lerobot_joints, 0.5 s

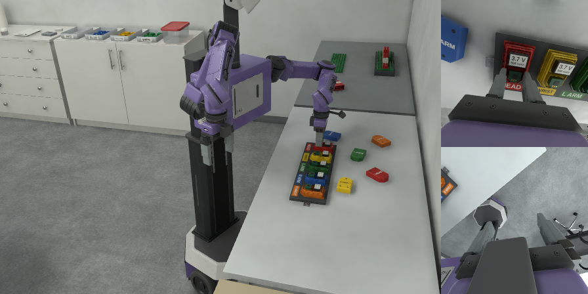R joints 162 -17 -49 111 50 -84 -31, 372 -445 1069, 0 0 -100, 0 -100 0, 94. L joints 59 68 109 135 39 112 53, 357 212 829, 0 0 -100, 41 -91 0, 35. Torso joints 682. Base. Camera 1239 -1333 1778, -61 63 -48, 74 67 -5
{"right_j1.pos": 161.7, "right_j2.pos": -16.7, "right_j3.pos": -49.2, "right_j4.pos": 111.1, "right_j5.pos": 50.4, "right_j6.pos": -84.2, "right_j7.pos": -31.3, "right_grip.pos": 100, "left_j1.pos": 59.4, "left_j2.pos": 67.7, "left_j3.pos": 109.3, "left_j4.pos": 135.2, "left_j5.pos": 39.0, "left_j6.pos": 111.8, "left_j7.pos": 53.4, "left_grip.pos": 37, "t1.pos": 682.4, "forward.pos": 0.0, "left.pos": 0.0, "turn_left.pos": 0.0}

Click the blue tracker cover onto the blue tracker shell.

{"right_j1.pos": 161.8, "right_j2.pos": -16.8, "right_j3.pos": -49.2, "right_j4.pos": 111.2, "right_j5.pos": 50.4, "right_j6.pos": -84.2, "right_j7.pos": -31.4, "right_grip.pos": 100, "left_j1.pos": 61.9, "left_j2.pos": 70.0, "left_j3.pos": 110.7, "left_j4.pos": 136.4, "left_j5.pos": 41.9, "left_j6.pos": 113.6, "left_j7.pos": 50.5, "left_grip.pos": 37, "t1.pos": 682.4, "forward.pos": -0.2, "left.pos": 0.0, "turn_left.pos": 0.0}
